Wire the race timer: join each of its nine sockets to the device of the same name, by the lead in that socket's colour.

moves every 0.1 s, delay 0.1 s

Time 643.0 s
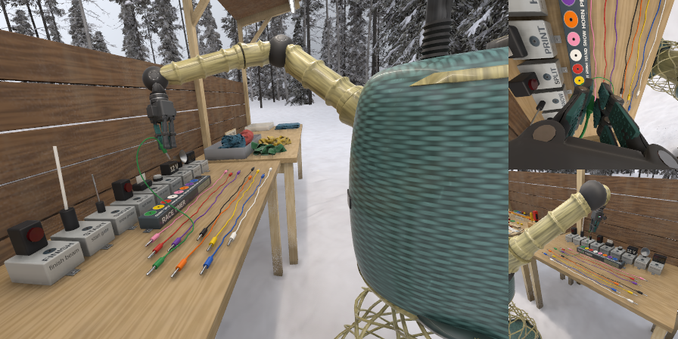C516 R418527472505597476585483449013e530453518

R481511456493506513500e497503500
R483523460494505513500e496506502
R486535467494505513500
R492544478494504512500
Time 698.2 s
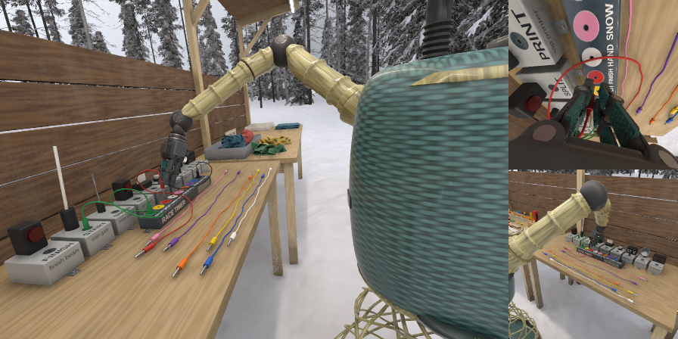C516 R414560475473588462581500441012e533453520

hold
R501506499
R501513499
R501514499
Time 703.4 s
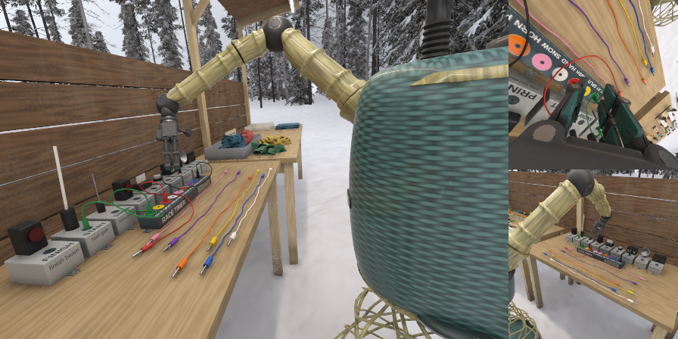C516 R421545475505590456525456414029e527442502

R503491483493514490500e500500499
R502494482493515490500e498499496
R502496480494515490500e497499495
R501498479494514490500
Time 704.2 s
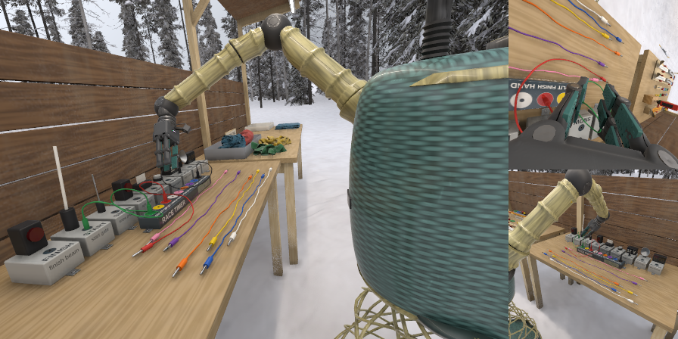C516 R423541458507577437471441424029e525441498

R499501480495514489500
R499503480495514489500
R498503479495515490500
R498502478495515490500
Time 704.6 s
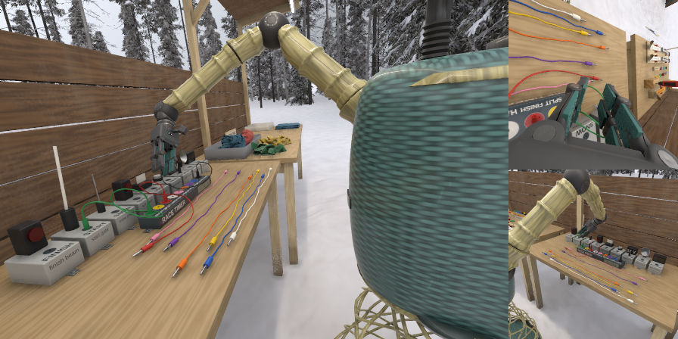C516 R422542449505572430446444438029e523440495

R499502479496515489500
R499503479496515489500
R498503479496515490500
R498504478496515490500
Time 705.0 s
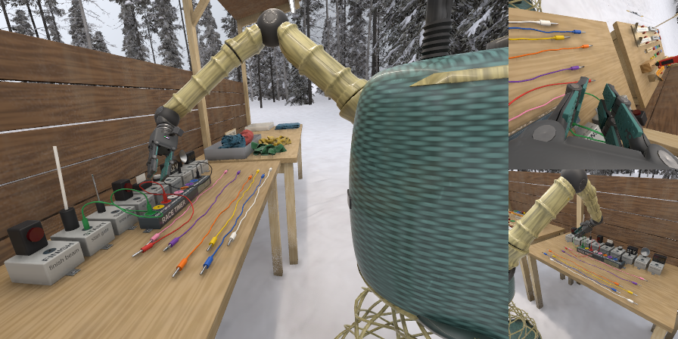C516 R421543440500567425425451456029e522439491

R498504477495515490500
R498504477495515490500
R498505477496515490500
R498506477496516491500
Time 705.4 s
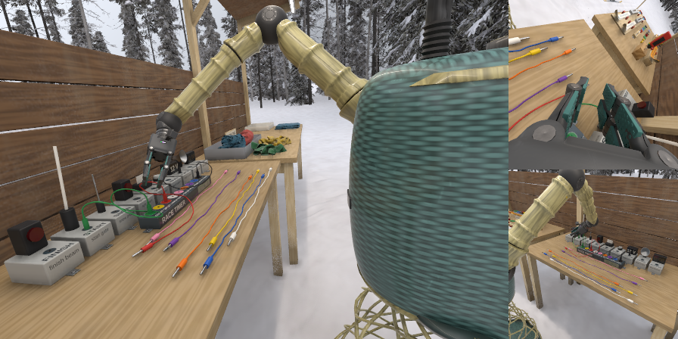C516 R421545430493562422410462478029e520438487

R498507477495516491500
R499510477495516491500
R499513478495516492500
R499515479494516493500
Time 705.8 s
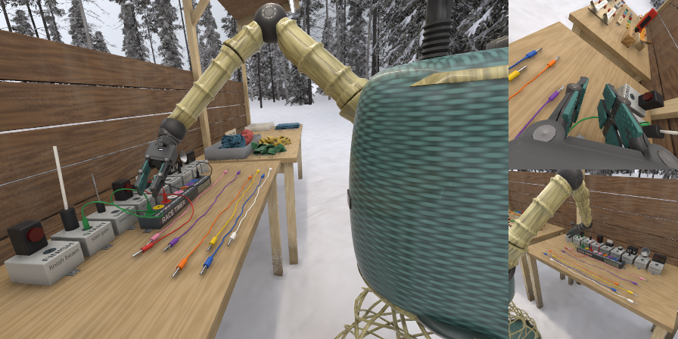C516 R420549420482558421403475504029e519437484

R499518481493515493500e493510507
R499522485493515492500e491515512
R499525488492515493500e491522523
R500527492491515494500e491530533
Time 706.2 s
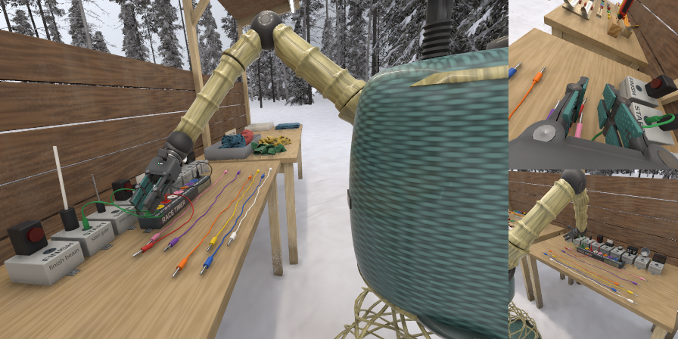C516 R419558412470553421405488528029e516441487

R501529496491514494500e492536537
R500526499494509496500e492534531
R500521500497504498500e493526521
R500511500498502499500e496513510
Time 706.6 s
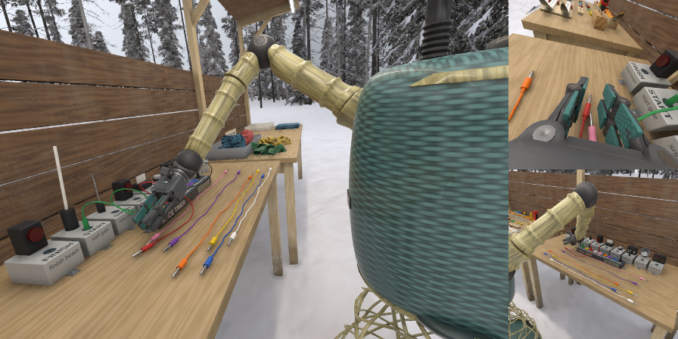C516 R419570410460548421411499545029e512455501

hold
hold
hold
hold
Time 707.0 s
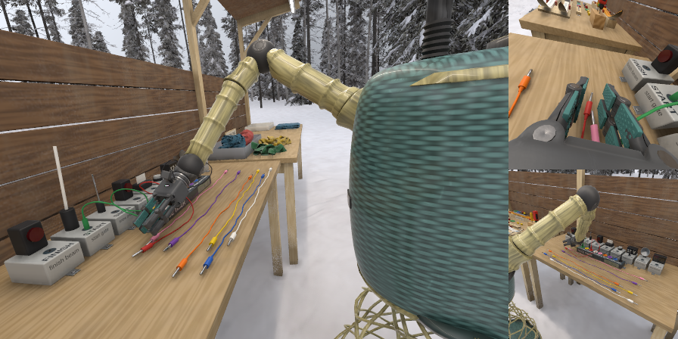C516 R419572410460547421411501546029e511459503

R496508496500502500493
R493517493500504500500
R495521496500503500500
R499518499
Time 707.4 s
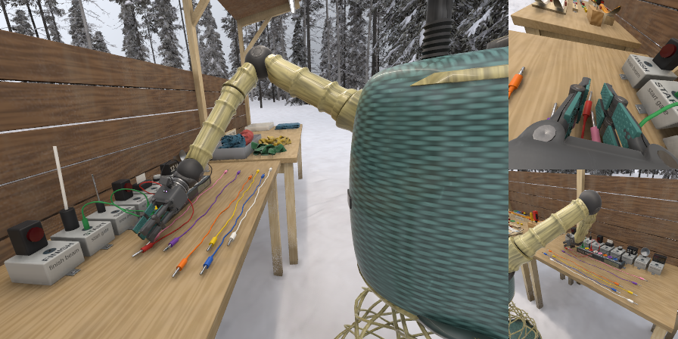C516 R418577408457547423413501549022e509463505

R501513499
R501510499
R500506500
hold
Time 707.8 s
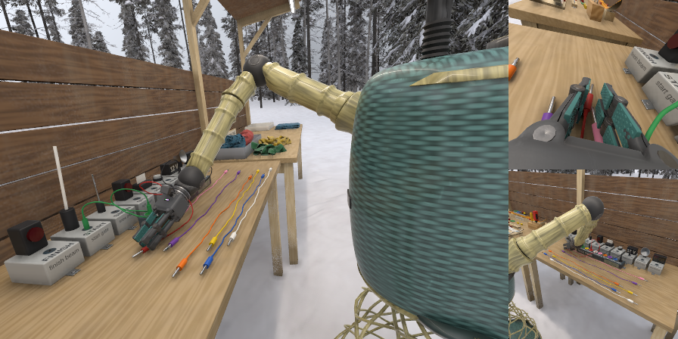C516 R418582408457547423413500549021e506470508

R500502500501501500500
hold
hold
R500502501500500499479
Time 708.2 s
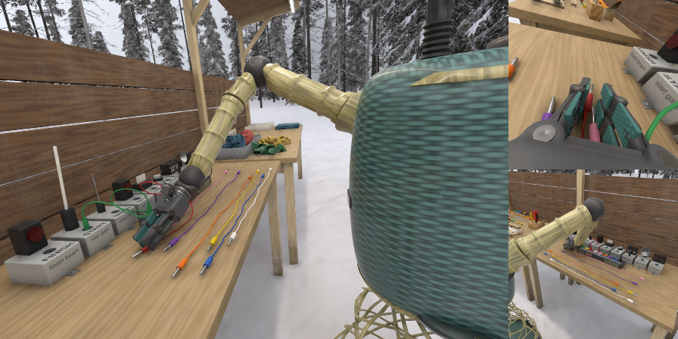C516 R418582408456547423413500550021e507471509

hold
hold
hold
hold
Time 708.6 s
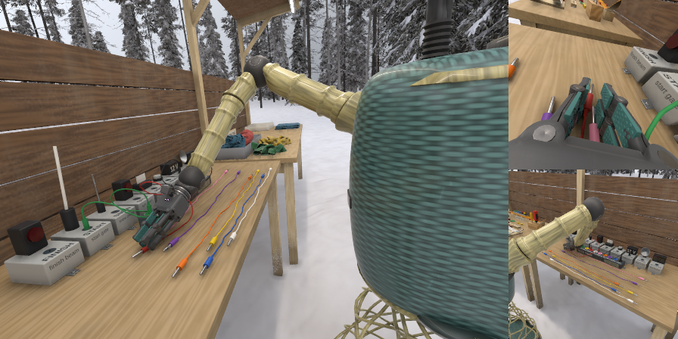C516 R418582408456547423413500550021e507471509

hold
hold
hold
hold
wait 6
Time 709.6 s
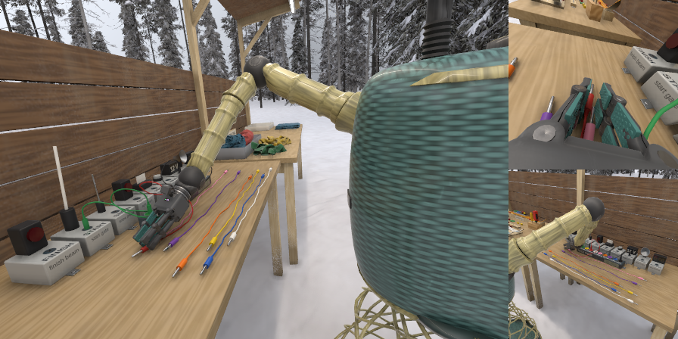C516 R417582408456547423413500550018e507471509

hold
hold
hold
hold
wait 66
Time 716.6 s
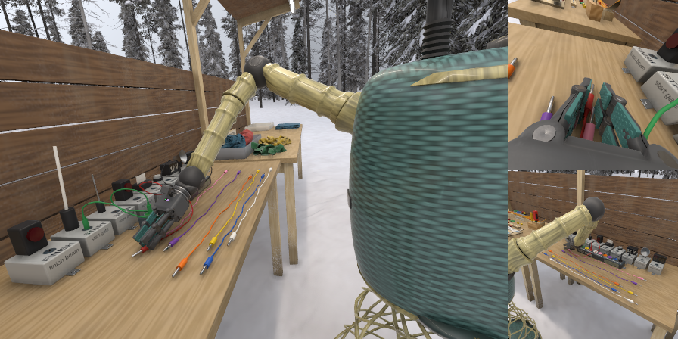C516 R417582408456547423413500550018e507471509

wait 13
R501502500500500500510
R501502500500500500507
hold
hold
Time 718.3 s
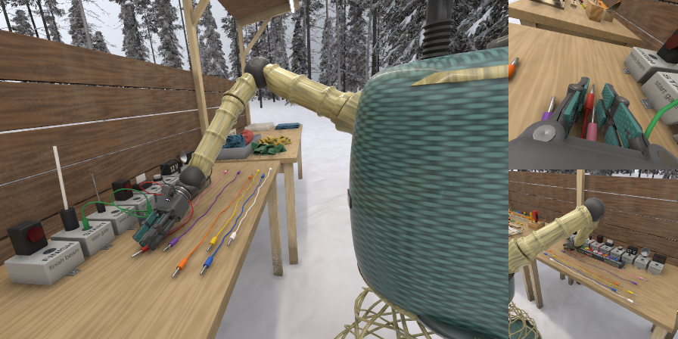C516 R418582408456546423413500550025e507472510

hold
R499501495
R496499489
R496498488
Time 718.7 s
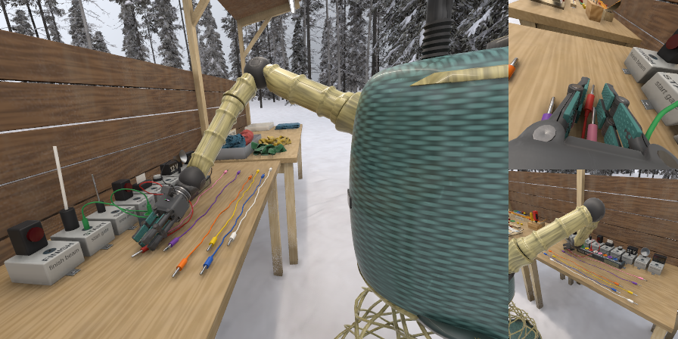C516 R417582407456546423413500550025e507472510

hold
hold
hold
R500500499500500500475
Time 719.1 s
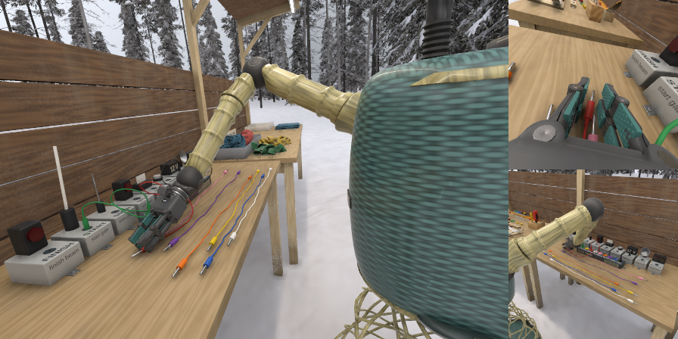C516 R417582405456547423413500550025e505472508

R500500499
hold
hold
hold
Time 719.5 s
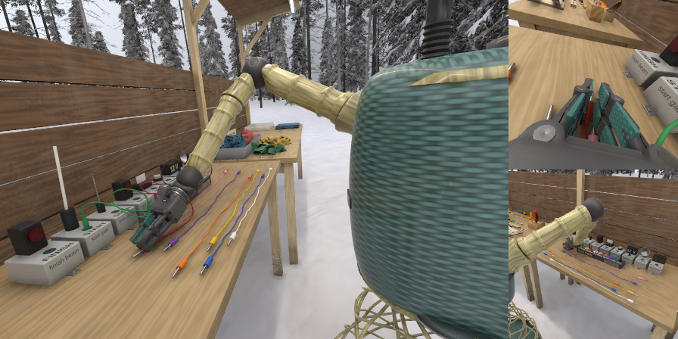C516 R417582405456547423413500550013e505472508

hold
R498500493
R496500487
R495500485
R495500486500500500510
